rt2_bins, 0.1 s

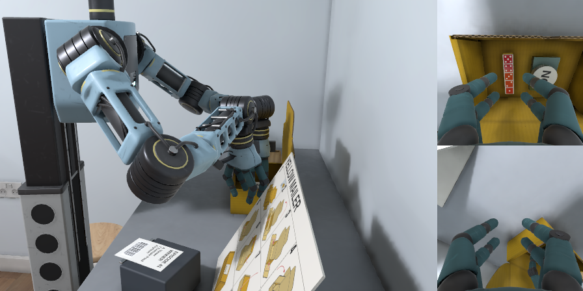R 406 -122 111, 14 10 -98, -57 82 0, 37, tips 19 -27 131, 19 27 131, -19 27 131, -19 -27 131. L 464 40 76, 2 0 -100, 16 99 0, 39, tips 19 27 131, 19 -29 131, -19 -26 131, -19 27 131. Base. Camera 265 -1012 501, 7 96 -28, 100 -7 0

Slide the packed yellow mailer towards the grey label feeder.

0 131 134 128 127 131 115 169 128 128 128 128 128 128 128 128 128 128 128 128 130 143 131 129 129 127 170 128 128 128 128 128 128 128 128 128 128 128 128 128 128 128
